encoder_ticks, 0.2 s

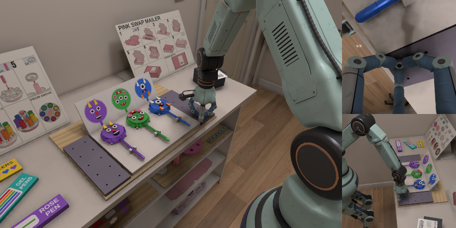R joints 34 37 108 10 29 20, 372 -270 25, 0 1 -100, 46 -89 -1, 11, tips 0 -13 134, 12 7 134, -12 7 134. Torso joints 272. Base. Camera 60 393 606, 44 -65 -62, -80 -59 4
2436,2468,3278,2157,2378,2277,11,0,-13,134,12,7,134,-12,7,134,272,0,0,2048

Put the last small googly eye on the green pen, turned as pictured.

2436,2468,3278,2157,2378,2277,0,0,-10,131,9,5,130,-7,5,130,272,0,0,2048
